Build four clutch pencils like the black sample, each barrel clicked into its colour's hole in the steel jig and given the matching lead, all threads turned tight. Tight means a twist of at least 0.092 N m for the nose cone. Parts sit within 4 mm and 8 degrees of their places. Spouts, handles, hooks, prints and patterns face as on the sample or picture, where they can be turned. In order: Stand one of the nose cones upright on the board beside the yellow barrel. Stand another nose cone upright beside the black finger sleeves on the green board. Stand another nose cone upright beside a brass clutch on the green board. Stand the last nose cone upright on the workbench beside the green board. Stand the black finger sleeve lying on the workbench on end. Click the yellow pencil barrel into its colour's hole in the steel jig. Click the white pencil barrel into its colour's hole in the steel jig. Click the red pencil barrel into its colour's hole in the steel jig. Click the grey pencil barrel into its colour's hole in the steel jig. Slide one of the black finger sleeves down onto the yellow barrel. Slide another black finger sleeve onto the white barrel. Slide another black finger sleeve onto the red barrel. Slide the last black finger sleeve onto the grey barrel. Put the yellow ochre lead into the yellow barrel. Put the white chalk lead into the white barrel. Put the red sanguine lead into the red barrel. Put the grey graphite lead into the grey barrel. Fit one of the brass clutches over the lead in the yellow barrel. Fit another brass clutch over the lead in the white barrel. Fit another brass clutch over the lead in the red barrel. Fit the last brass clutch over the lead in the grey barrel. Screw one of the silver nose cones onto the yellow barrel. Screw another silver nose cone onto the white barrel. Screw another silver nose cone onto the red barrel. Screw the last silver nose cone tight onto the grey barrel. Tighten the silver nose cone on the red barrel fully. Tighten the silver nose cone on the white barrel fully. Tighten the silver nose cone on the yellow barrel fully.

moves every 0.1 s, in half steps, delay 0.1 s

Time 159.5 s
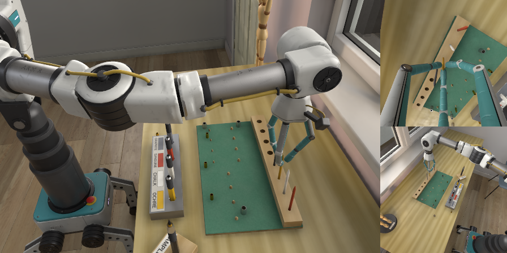C540 R550641378500600500400500501005t500491700i509505699m493504700e461572360

Rt500505500i496498500m505497500
Rt500503498i496497498m504497498
Rt500507496i491494495m509495495
Rt500506497
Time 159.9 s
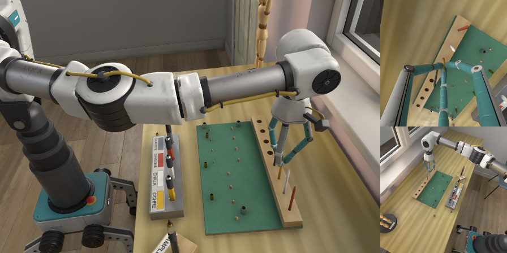C540 R550641378500600500400500501002t500493699i508504699m494503700e461572360

Ri491495497
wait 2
R496480500
R496462500
R493430501
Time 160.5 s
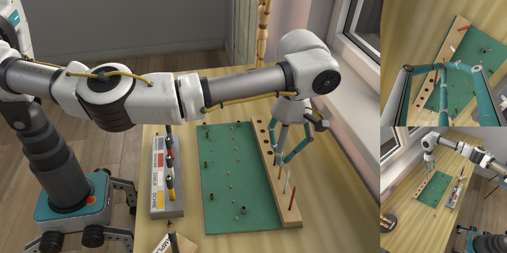C540 R550640378500600500400500501001t500493699i507504700m495503699e461571359

R488408503500502500500
R471390500
R451386496500504500500
R424394493500506500500
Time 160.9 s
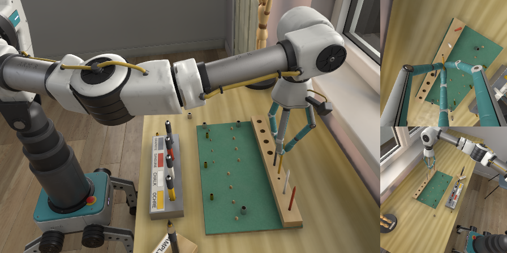C540 R547626378500600500400500502001t500493699i507504700m495503699e460564356

R401410490502508501500
R383434489501510503500
R374452486501510503500
R367470486499512502500e424500404
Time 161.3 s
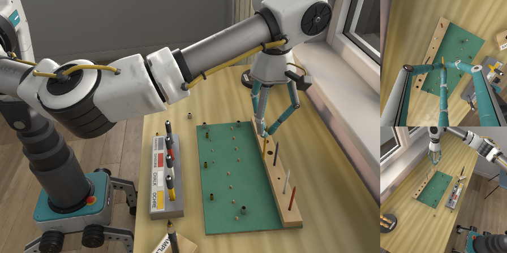C540 R532612376501600500400501507001t500493699i507504700m495503699e450563340

R363482486499512502500e417494405
R360492487501512503500e415496413
R359498488501510503500
R362502487501510503500
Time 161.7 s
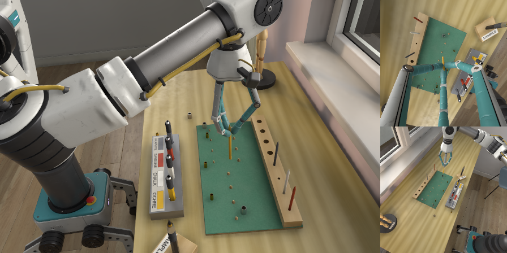C540 R510609373501600499401501513001t500493699i507504700m495503699e436562325

R364502488501512503500
R373502488501512503500
R383500489501510503500
R406500493501508503500
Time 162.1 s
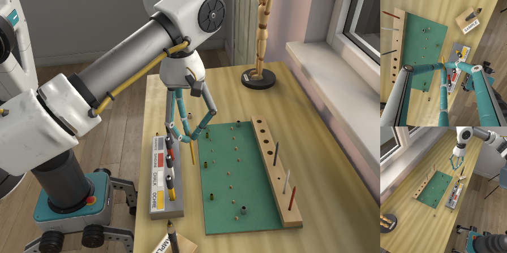C540 R489610371501600500402501520001t500493699i507504700m495503699e422563315

R429498495
R459498498i491495496m507496497
hold
hold
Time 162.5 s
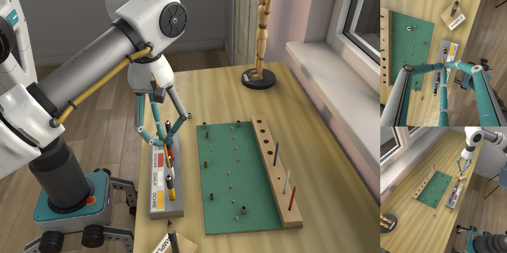C540 R478610370501600500403501522001t500493699i507504699m495503699e416564311

R496498503
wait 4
R499498502
hold
hold
